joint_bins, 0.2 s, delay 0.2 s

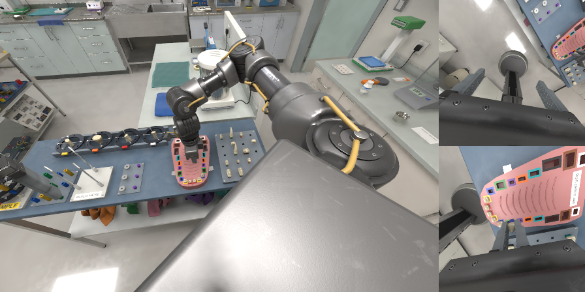R joints 88 39 -111 112 -70 -9 -70, 456 -272 124, 0 0 -100, 79 -62 0, 15. L joints 138 20 -100 126 -67 40 -160, 371 112 463, 0 0 -100, 0 -100 0, 110. Torso joints 912. Base. Head -47 52. Camera 102 -55 717, 43 -45 -78, -73 -69 0

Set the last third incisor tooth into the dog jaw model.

122 114 127 118 131 125 132 0 128 128 128 127 128 128 128 255 127 128 128 128 128 128
